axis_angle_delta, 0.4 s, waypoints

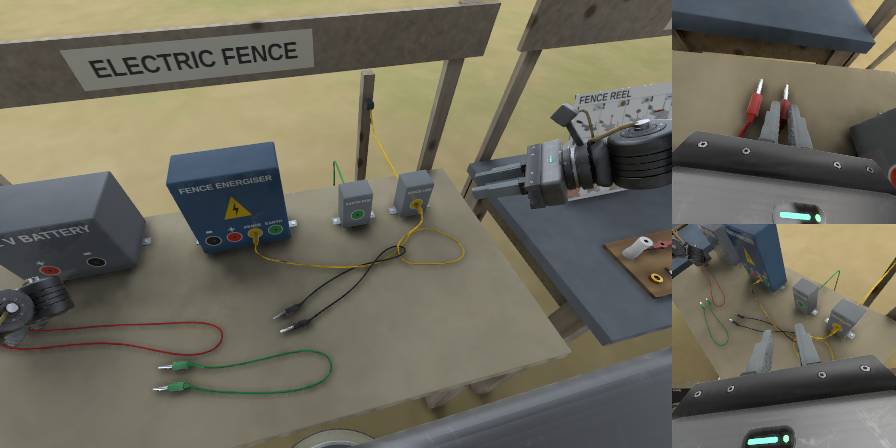R 457 -372 298, 51 64 -57, 79 -62 0, 30. L 564 623 15, 19 81 -55, 97 -23 0, 13. Base. Camera 124 -20 679, 62 -16 -77, -25 -97 0

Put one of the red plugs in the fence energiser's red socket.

right position: 0.1 0.1 0.0
left position: 0.1 -1.0 1.8; rotation: -0.43 0.14 -0.89 1.1; gripper: 0.0
base: 0.0 0.0 0.0
